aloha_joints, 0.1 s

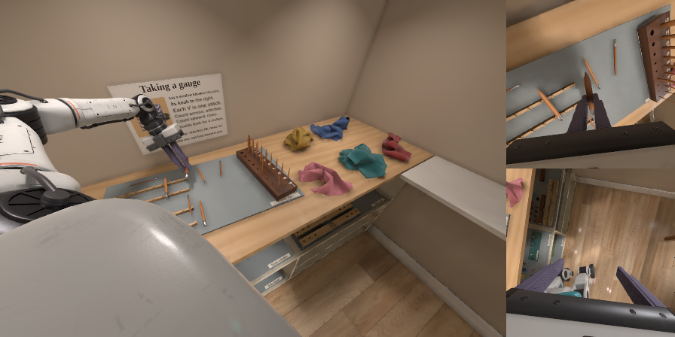R joints 6 114 34 134 -50 91 -109, 274 -280 331, 15 4 -99, -29 -95 -8, 128. L joints 47 97 -66 70 -55 77 18, 330 606 96, 15 -36 -92, 75 -56 35, 14. Torso joints 387. Base. Head 42 41. Camera 132 57 544, 56 51 -66, 67 -74 0
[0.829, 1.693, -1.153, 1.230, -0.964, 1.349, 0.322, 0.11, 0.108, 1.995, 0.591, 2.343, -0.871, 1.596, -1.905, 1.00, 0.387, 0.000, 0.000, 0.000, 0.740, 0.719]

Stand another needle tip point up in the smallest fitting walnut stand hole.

[0.849, 1.699, -1.154, 1.224, -0.891, 1.314, 0.187, 0.00, 0.108, 1.996, 0.592, 2.343, -0.871, 1.596, -1.905, 1.00, 0.387, 0.000, 0.000, 0.000, 0.738, 0.720]
